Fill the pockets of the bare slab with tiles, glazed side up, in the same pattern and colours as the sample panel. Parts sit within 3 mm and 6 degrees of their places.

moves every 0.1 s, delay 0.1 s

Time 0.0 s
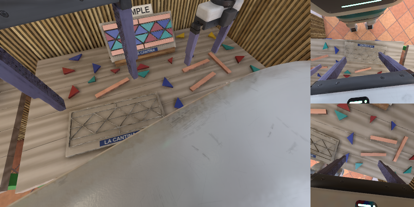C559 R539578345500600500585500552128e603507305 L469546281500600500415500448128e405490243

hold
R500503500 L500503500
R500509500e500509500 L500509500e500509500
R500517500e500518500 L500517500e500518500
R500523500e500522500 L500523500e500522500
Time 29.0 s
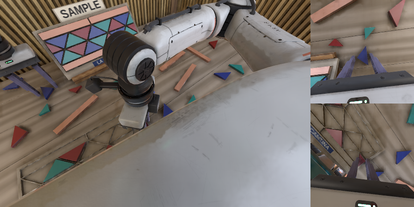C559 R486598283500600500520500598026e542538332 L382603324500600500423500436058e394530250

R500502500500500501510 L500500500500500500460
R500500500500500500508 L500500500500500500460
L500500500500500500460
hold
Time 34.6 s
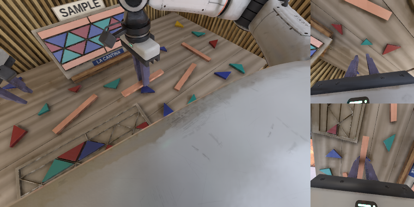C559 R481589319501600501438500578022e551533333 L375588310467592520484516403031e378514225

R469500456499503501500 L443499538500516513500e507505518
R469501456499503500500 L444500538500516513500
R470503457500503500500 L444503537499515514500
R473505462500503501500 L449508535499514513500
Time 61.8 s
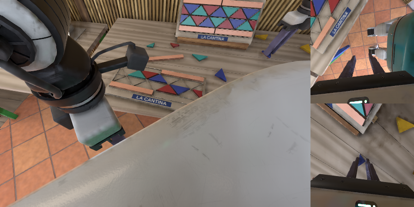C559 R631593375501600500593499536027e611533303 L471578269500600500556500417051e399502246

R445487489499485501500
R437495487499483501500
R434499487499482501500
R434500487499481501500
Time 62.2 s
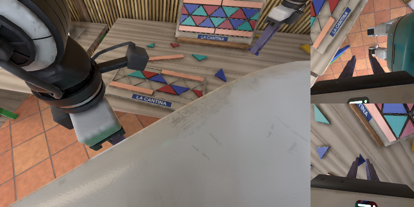C559 R605590370502600501581498558027e616531296 L471578269500600500556500417051e399502246

R433500487499481502500
R433501487499482502500
R433501488499482501500
R433501488499482501500
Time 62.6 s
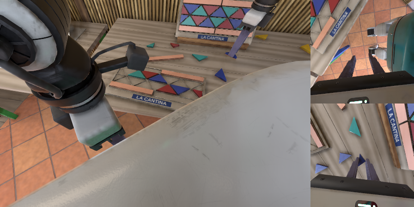C559 R576590365501600501562499578027e613532300 L471578269500600500556500417051e399502246

R434501488499482501500
R434500488499482501500e478506527
R434500488499481501500e473505529
R434500488500481500500e468505530
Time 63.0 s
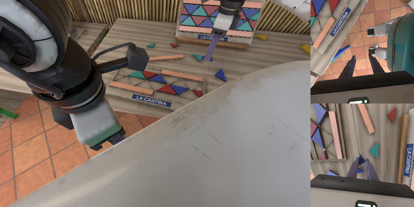C559 R547590359500600500538500593027e603535311 L471578269500600500556500417051e399502246

R435500488500482500500e465506529
R435500488500482501500e461504528
R435500488500482501500e457505526
R435500488500482501500
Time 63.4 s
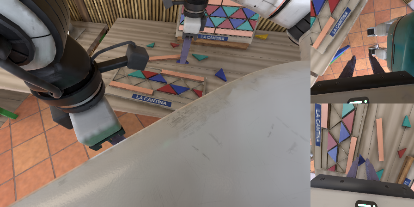C559 R522589354501600500514500599027e590536321 L471577269500600500556500417051e399502246

R435500488500482501500
R435500488500482501500
R435500488500482501500
R435500488500482501500
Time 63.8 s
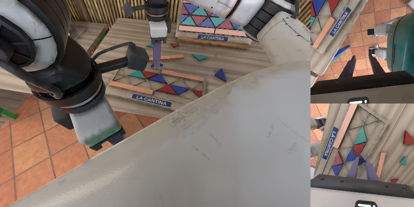C559 R493590349500600499486501599027e567539331 L471578269500600500556500417051e399502246

R435501488501482501500e442496503
R436503489501483501500e443495498
R442506490501484501500e446498494
R453510492501487501500e456501492
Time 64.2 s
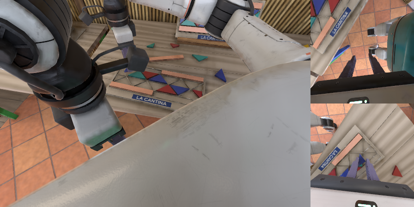C559 R462591343501600499458501591027e534538331 L471578269500600500556500417051e400502246

R471512496501492501500e475501494
R486511498500496501500e489503497
R496507500
hold
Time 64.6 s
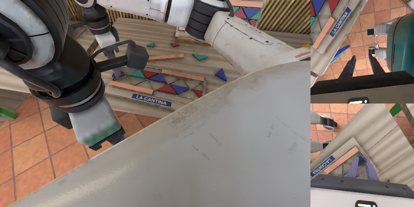C559 R453595341500600500450500587027e526537329 L471577269500600500556500417051e399502246

hold
hold
R500504501
R500507501
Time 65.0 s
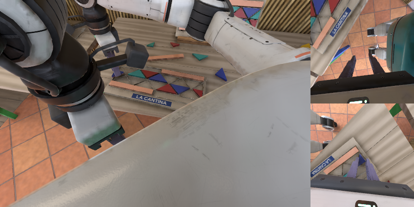C559 R453595342500600500450500587027e527538329 L471577269500600500556500417051e399502246

R500508500
R500508500
R501505500
R500502500500500500510
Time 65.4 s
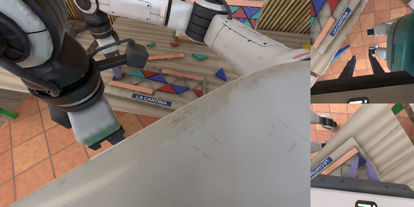C559 R453598342500600500450501587027e527539329 L471577269500600500556500417051e399502246

R500500500500500500507
hold
hold
hold
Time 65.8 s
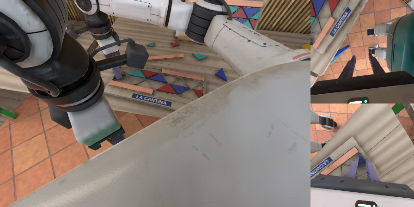C559 R454598342500600500450500587034e527540329 L471577269500600500556500417051e399502246

hold
R500499500
R500494500
R500488500500500500524
R500478500
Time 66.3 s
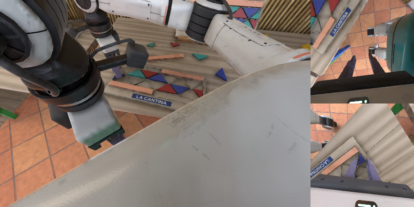C559 R454596342500600500450500587034e527538329 L471577269500600500556500417051e399502246

R500470500
R499465500
R500466500
R500474500
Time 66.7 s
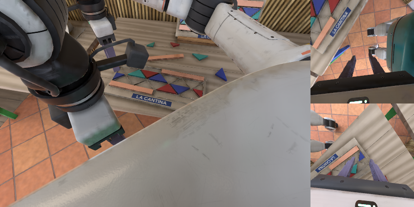C559 R453581342500600500450500587058e525532329 L471577269500600500556500417051e399502246

R500483500
R500492500
hold
hold
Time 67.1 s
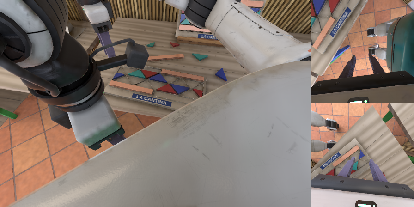C559 R453577342500600500450500587058e525529329 L471577269500600500556500417051e399502246

B500500499
B497500492
B493500480
R502500500 B488500465
B483501452
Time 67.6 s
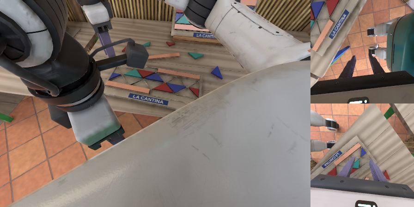C559 R454577342500600500450501587058e525529329 L471577269500600500556500417051e400502246

L501500500 B478501442
R501499500 B476501434
L501500500 B475502430
B474502429
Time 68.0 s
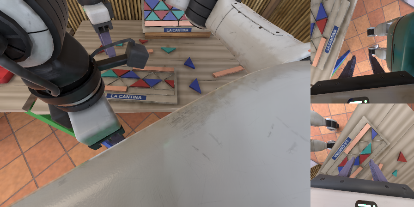C559 R454577342500600500450500587058e525529329 L471577269500600500556500417051e399502246

B475502431
B477501435
B480501443
B484501454
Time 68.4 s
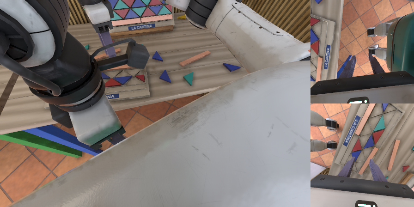C559 R454577342500600500450500587058e525529329 L471577269500600500556500417051e399502246

B488501467
L499500500 B493500481
R499500500 L499500500 B500500491
R498501500 B509500488
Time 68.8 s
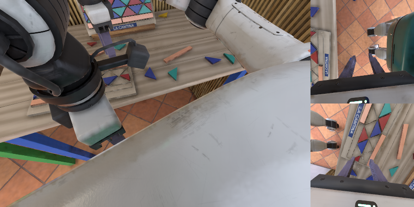C559 R454577342500600500450500587058e525529329 L471577269500600500556500417051e399502246

R498501500 B521499473
R500501501 B533498456
R502501503 B542498444
R501501502 B547498436
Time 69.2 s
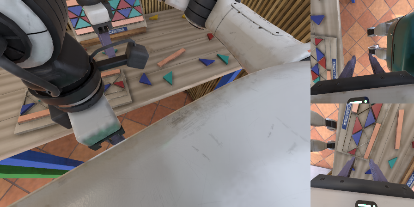C559 R454577342500600500451500587058e525529329 L471577269500600500556500417051e399502246

L500500500 B549497433
R501500500500501500500 B548497433
B545497439
B538498448
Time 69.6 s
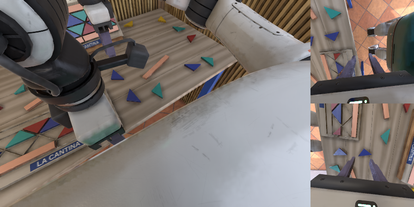C559 R454577342500600500451500587058e525529329 L471577269500600500556500417051e400502246

R499500499 B528499461
B517499476
R499499498501499500500
hold
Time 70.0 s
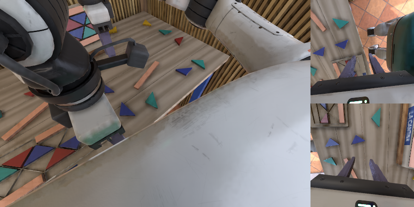C559 R454577342500600500451500587058e525529328 L471577269500600499556499417051e400502246

hold
hold
hold
R500500500
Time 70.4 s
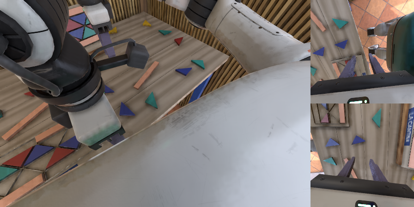C559 R454577342500600500451500587058e525529329 L471577269500600500556500417051e400502246

hold
hold
R511501503500504500500e512496504 L493502507
R525503506500510500500e527496507 L484503515500499500507
R542506511500517500500e543501510 L474505524
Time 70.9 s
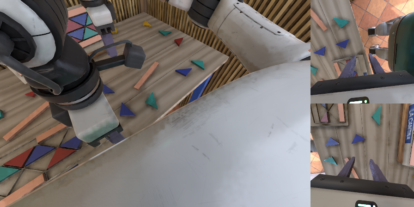C559 R459578343500600501457499590058e531529331 L467578273500600500556500417051e398503245

R554507514499521500500e553507508 L465507532500499500500
R559506514499523500500e557507505 L461507536
R561508514499524500500e557509500 L461508535500498500500
R560506515500524500500e555505496 L461507536
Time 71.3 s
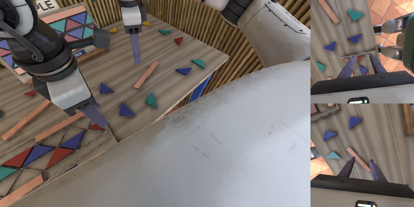C559 R480581348500600500485500599058e549531333 L453580285501600500557499418058e392508242

R561509515500524499500e552506491 L461509535500499501500
R560507515499524499500e550503488 L460508536501498501500
R560507515499524499500 L461508536501498501500
R560507515499524499500 L461508536
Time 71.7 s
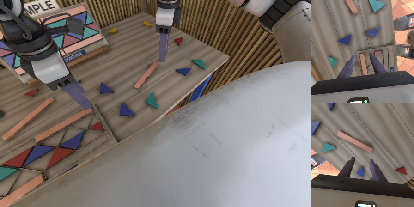C559 R510584356500600500527500596058e578533328 L434584303501600499560499420058e390514242

R560508515500524500500 L461508536501499501500
R560509514500524500500 L461509536501498501500
R559511514500523499500 L462511536501498501500
R554517514500521499500 L466518533
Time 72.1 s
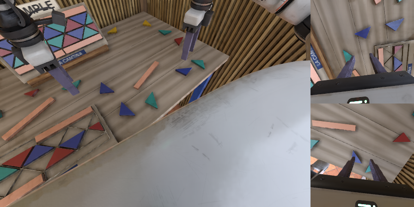C559 R537588362500600500559500580058e596534318 L416588319501600499562499421058e393519247

R546523512500518499500 L471524528501499501500
R529525507500512500500 L482525518
R513522503500505500500 L492522509
R505513501 L498514504
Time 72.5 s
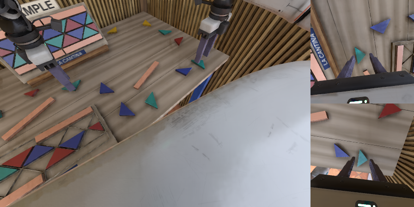C559 R550598366500600500574500568058e603536312 L407598326500600499562499422058e397526252

hold
hold
R500500500500501500500
R499500500
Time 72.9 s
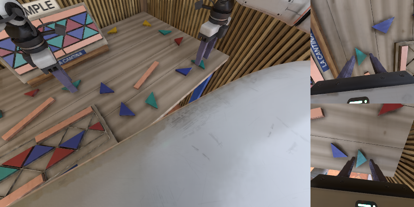C559 R551599366500600500574500567058e603536312 L407599327500600500562500422058e398527252

R499500500500500500500
hold
hold
R500503500 L499504500500499500500
R500507500 L499507500
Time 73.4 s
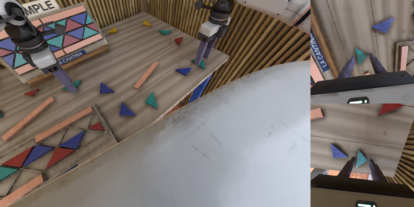C559 R551600366500600500574500567058e603536312 L407600327500600500563500422058e397527253

R500507500500499500500 L499506500
R500503501500499500460 L500503500500500500460
R500501500500500500460 L500502500500500500460
R500500500500500500460 L500501500500500500460
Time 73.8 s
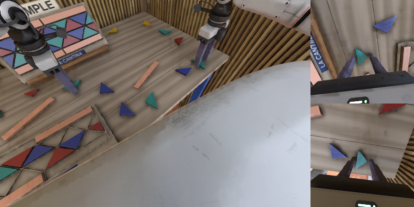C559 R551602366500600500573500568058e603536312 L407602327500600500563500423052e397528253

R500500500 L500500500500500500460
L500500500500500500490
R500500500500500500460 L500500500500500499490
R499498500 L500497500500499499490
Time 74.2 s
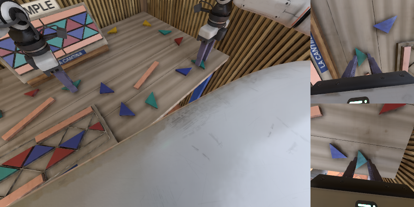C559 R551602366500600500573500568040e603536312 L407602327500600500563500423041e397528253

R497486498 L500486498500498500500
R492474494500497500500 L499474493500494501500
R480472483500492500500 L495471482500484500500
R467476472500487500500e493494507 L493476471500473500500
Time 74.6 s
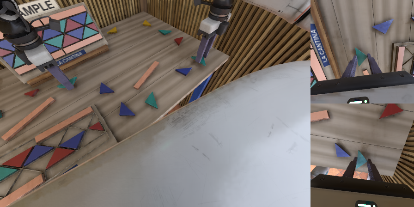C559 R548594364500600500571500570040e602536312 L407594325500600500569501428041e396525251

R457485464500483499500e488496511 L491486462499465499500
R451493459499481500500e483499514 L490494457499461499500e473487463
R449499457499481500500e479500517 L489498455499459499500
R449500458499480500500e471501520 L489499455499458500500
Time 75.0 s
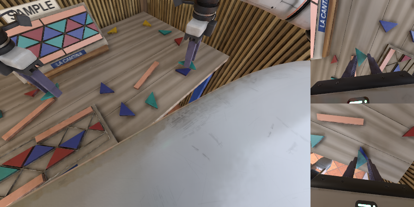C559 R526589345501600501547499588040e595534318 L402589305500600501598500481041e382517232

R449500458499480501500 L489500455499458500500
R449500457499480501500 L489500455499458500500
R449500457499480500500 L489501454499458499500
R449500458499481500500 L489501455499458499500
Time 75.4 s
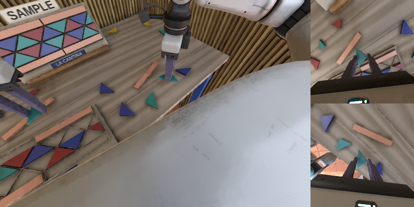C559 R503589327501600501518499598040e576536328 L397589285500600501590500544041e374516214

R449500458500481501500 L489501455499458500500
R449500458500480501500e441498511 L489500455499458500500e493501455
R449500458499480501500e438497506 L489500455499458500500e496502455
R449500458499480501500e438498500 L489500455499458500500
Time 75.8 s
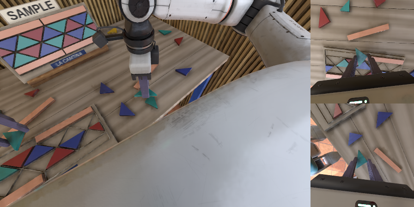C559 R484589310501600501492499600040e557536333 L393589268500600501553499585041e371516199

R450500458500481501500 L489500455499459500500
R449500458500481501500 L489500455499459499500
R449501458500480501500 L489501455499458499500
R450502459500480501500 L490502456499459500500
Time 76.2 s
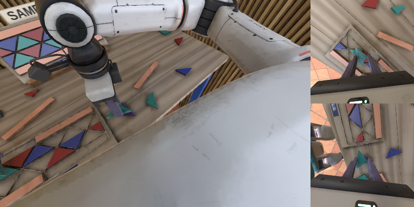C559 R458589289501600500459500591040e521535328 L388589246500600501484499599041e372524172

R455505463500482501500 L491506460499463500500
R461509469500486501500 L492510466499468500500
R475512480499491501500 L494512478499479500500
R488512491499495501500 L497511490499491500500
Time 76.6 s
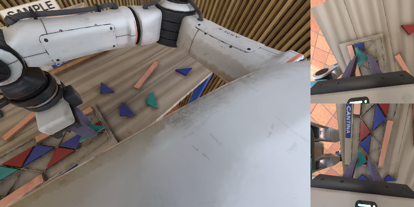C559 R443592276501600501441500581040e505535319 L385592232500600501443499582041e377531159

R496508498 L500507497499497500500
hold
hold
hold
R501503502 L499503501
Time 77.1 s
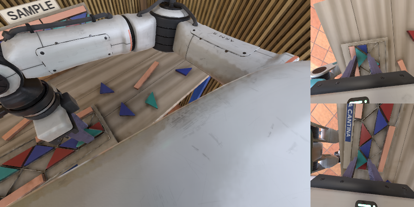C559 R441595275500600500439500579040e502537317 L384595231500600500439500579041e378533156

R501506502 L499506500
R500506501 L499507500
R500504500 L500505500
R500502500
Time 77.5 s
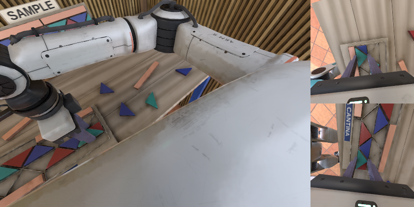C559 R441597275500600500439500579040e503538317 L384597231500600500439500579041e378533156

R500501500500501500510 L500501500500500500510
R500501500500501500508 L500500500500500500508
L500500500
R500500500
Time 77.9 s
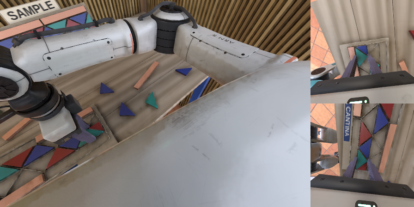C559 R441598275500600500439500580040e503539317 L384598231500600500439500579041e378533156

hold
hold
hold
hold
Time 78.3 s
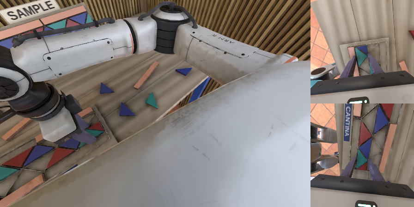C559 R441598275500600500439500580048e503539317 L384598231500600500439500579049e378533156

R501498501 L501498500
R503491502 L503491502500501500500
R508483506500501500510e507488506 L507483506500503500510
R520482517500503500500 L519482516500509500500
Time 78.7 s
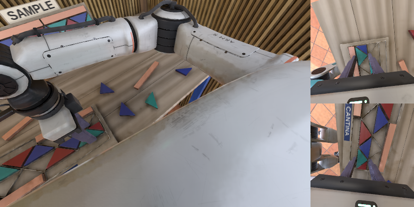C559 R442595276500600500440500580048e504536319 L385595231500600500440500580049e377532157

R533485529500506500500 L531484526500516500500
R544490538500507500500 L540490534500521500500e486471547
R550495542500508500500 L546496537500523500500e488468557
R552498543500509499500 L547498538500523500500e493471564
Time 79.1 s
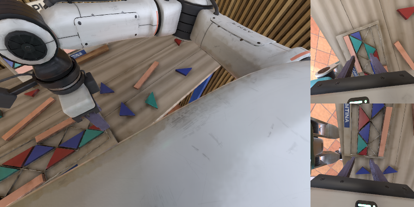C559 R458589289499600500447500585058e525535329 L399589243499600500462500593059e372520177

R552500543500509499500 L549500539500524499500e499475568
R552501543500508499500 L548501539501524499500
R553501544500508499500 L548500540501524499500
R552500544500508499500 L548500540501524499500
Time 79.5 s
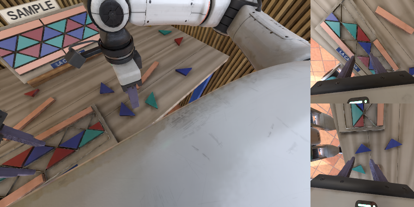C559 R481589308499600500458500591058e555536333 L420589260499600499498501600059e374511208

R551500543500509499500 L549500540501524499500e524491563
R552500543500509499500 L548500540500524499500e529495560
R552500544500509499500 L548500540501524499500e532498554
R551502544501508499500 L548502540501524499500
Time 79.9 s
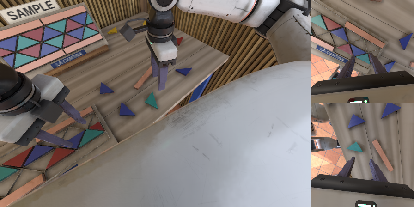C559 R504589328499600500471500596058e580536326 L442589278499600499534502594059e386508235

R550504542501508499500 L547504540501524499500
R546510538501508500500 L543511536501522499500
R539517533500507500500 L536517531501518499500
R525521522 L522522521501512499500
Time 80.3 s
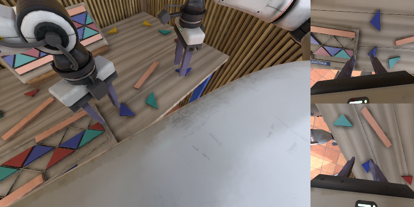C559 R525592345499600500483500599058e595536318 L461592293499600499564501577059e403513253

R512521510501502499500 L510522511501506499500
R504513503e503499498 L502514504
hold
hold
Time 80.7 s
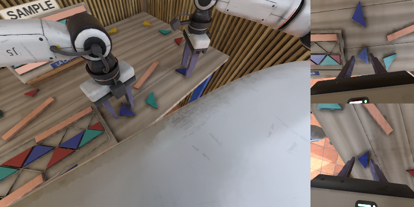C559 R530599350500600500486500599058e597537316 L466599297500600499570501571059e406516256

hold
R499504500 L499504501
R498508500500499500500 L499508501
R498507500 L499507501
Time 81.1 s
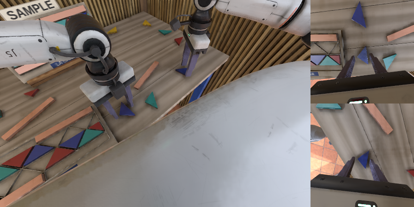C559 R530600350500600500486500599058e597537317 L466600298500600500570500572059e405517256

R499504500500500500460 L500503500500500500460
R500501500500500500460 L500501500501500500460
R500500500500500500460 L500500500500500500460
hold
